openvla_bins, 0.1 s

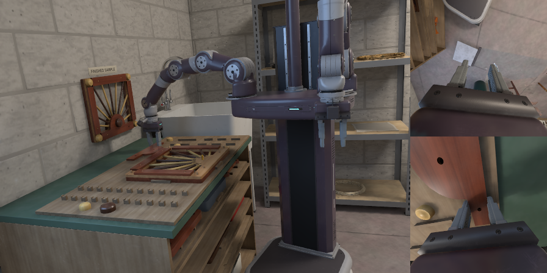R -263 42 1747, 10 97 22, -93 1 37, 39. L 379 17 988, 10 97 22, 95 -3 -31, 47. Base. Camera 435, -10 -97 -22

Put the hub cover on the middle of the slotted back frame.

130 117 120 127 120 126 79 128 128 128 128 128 128 127 128 128 128
